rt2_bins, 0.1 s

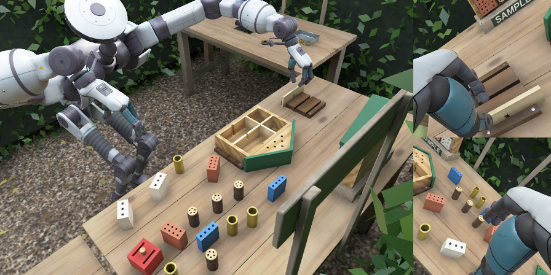R 585 -372 307, 0 0 -100, 100 0 0, 119, tips 21 -14 152, 30 130 154, 6 130 155. L 933 407 102, 0 -1 -100, -95 31 0, 20, tips 22 -38 153, 30 -78 155, 6 -79 154. Camera 1230 -882 940, -40 62 -68, 87 49 -7

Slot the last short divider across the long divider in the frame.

0 128 128 128 128 128 128 0 128 128 128 128 128 128 128 128 128 128 128 128 128 128 128 212 128 128 128 128 128 128 128 128 128
